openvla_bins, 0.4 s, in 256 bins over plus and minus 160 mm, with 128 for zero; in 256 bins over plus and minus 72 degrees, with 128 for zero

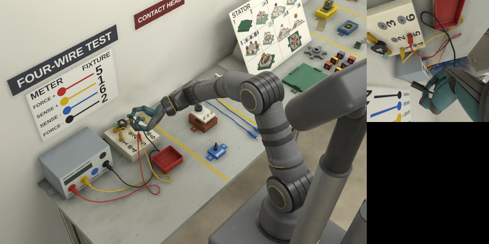R -169 -13 1318, -99 -15 4, -15 99 0, 0, tips 14 30 90, 16 44 92, 5 37 54. Base. Camera 1130, -1 -69 -72

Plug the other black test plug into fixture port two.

118 124 173 72 156 147 0 127 126 129 128 129 129 128 128 130 128 128 128
